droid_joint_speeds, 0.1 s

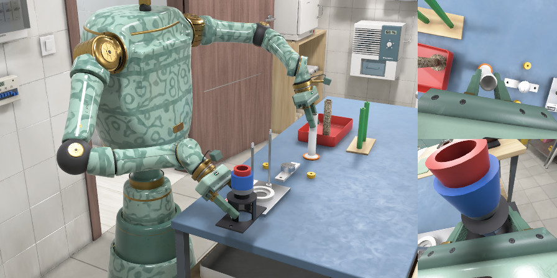R joints 24 48 -51 114 13 -67 86, 509 -245 86, 83 0 -55, 0 -100 0, 75. L joints 78 63 -91 106 85 -76 71, 496 334 134, 34 1 -94, 1 -100 0, 27. Torso joints 420. Base. Camera 1056 -1315 753, -48 80 -37, 86 51 -2

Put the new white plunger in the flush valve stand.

[-0.01, 0.01, 0.00, 0.01, -0.01, 0.01, 0.01, 0.41, 0.21, 0.05, 0.07, 0.19, 0.26, -0.33, 0.15, 1.00, 0.000, 0.000, 0.000, 0.00]
